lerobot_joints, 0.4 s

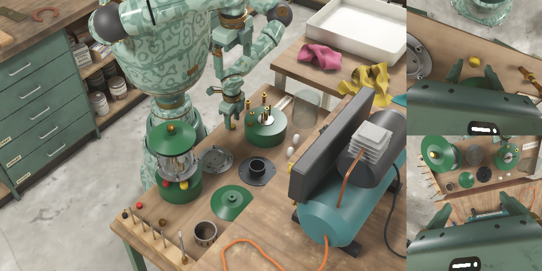R joints 132 32 -106 88 -99 118 -167, 471 -172 505, 0 0 -100, 0 100 0, 110. L joints 71 13 -115 101 81 -80 128, 309 24 37, 0 0 -100, -9 100 0, 50. Torso joints 387. Base. Camera 1049 -919 1209, -48 50 -72, 77 64 -6
{"right_j1.pos": 131.8, "right_j2.pos": 32.1, "right_j3.pos": -106.1, "right_j4.pos": 87.7, "right_j5.pos": -99.3, "right_j6.pos": 118.2, "right_j7.pos": -167.0, "right_grip.pos": 100, "left_j1.pos": 70.6, "left_j2.pos": 12.9, "left_j3.pos": -114.8, "left_j4.pos": 101.1, "left_j5.pos": 81.2, "left_j6.pos": -80.0, "left_j7.pos": 127.9, "left_grip.pos": 45, "t1.pos": 387.1, "forward.pos": 0.0, "left.pos": 0.0, "turn_left.pos": 0.0}

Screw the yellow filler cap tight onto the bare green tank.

{"right_j1.pos": 131.8, "right_j2.pos": 32.0, "right_j3.pos": -106.1, "right_j4.pos": 87.7, "right_j5.pos": -99.3, "right_j6.pos": 118.2, "right_j7.pos": -167.0, "right_grip.pos": 100, "left_j1.pos": 67.8, "left_j2.pos": 12.3, "left_j3.pos": -115.3, "left_j4.pos": 97.5, "left_j5.pos": 78.5, "left_j6.pos": -77.9, "left_j7.pos": 125.9, "left_grip.pos": 45, "t1.pos": 387.1, "forward.pos": 0.1, "left.pos": -0.1, "turn_left.pos": 0.0}
